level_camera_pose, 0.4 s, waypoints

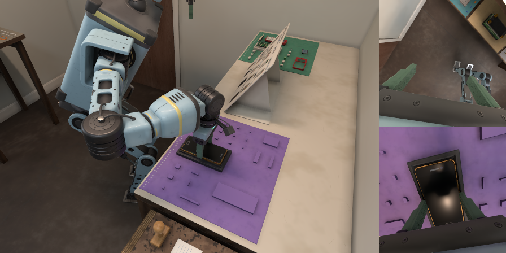R 53 652 601, -2 100 1, -45 0 -89, 69. L 6 480 1451, 0 100 0, 1 0 -100, 110. Base. Camera 689, 0 68 74, 100 0 0
R513663400498600501455500411069 L502620613500600500501500400110 B500500500

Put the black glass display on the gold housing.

R513663400500600500454500411074
